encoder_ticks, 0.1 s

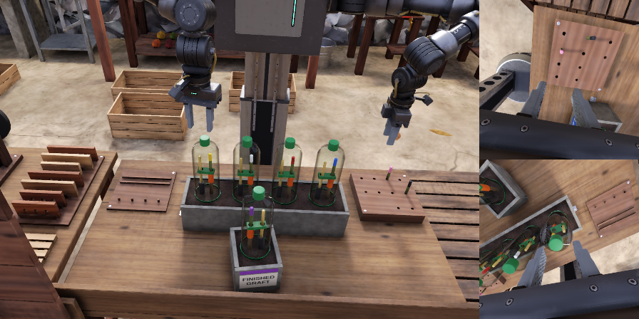R joints 111 20 -113 104 -70 15 4, 515 -153 1141, 1 0 -100, -20 -98 0, 44. L joints 99 73 -125 136 -69 -17 59, 300 420 1003, 0 -1 -100, 100 1 0, 42. Torso joints 886. Base. Camera 1316 35 1689, -77 -8 -63, -11 99 2
3311,2275,763,3229,1251,2221,2093,44,3176,2882,621,3600,1266,1857,2723,42,886,0,0,2048

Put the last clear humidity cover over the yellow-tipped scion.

3302,2268,765,3229,1255,2215,2101,44,3160,2882,617,3596,1273,1842,2703,42,886,0,0,2048
